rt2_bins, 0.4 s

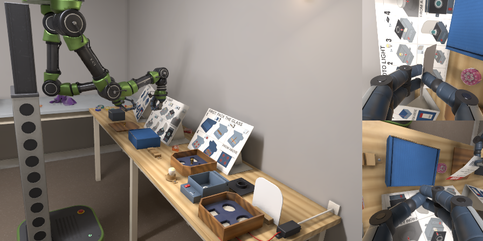R 594 -75 262, -9 49 -87, -15 85 50, 0, tips 0 -4 144, 12 4 146, -12 6 146. L 529 124 226, 87 -5 -49, -49 3 -87, 0, tips 0 7 144, 12 -6 146, -12 -6 146. Base. Camera -154 -1625 714, 50 82 -29, 86 -51 6

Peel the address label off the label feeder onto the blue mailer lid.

0 128 128 128 128 128 128 255 128 128 128 128 128 128 128 128 128 134 58 138 128 132 126 254 128 128 128 128 128 128 128 128 128 128 128 128
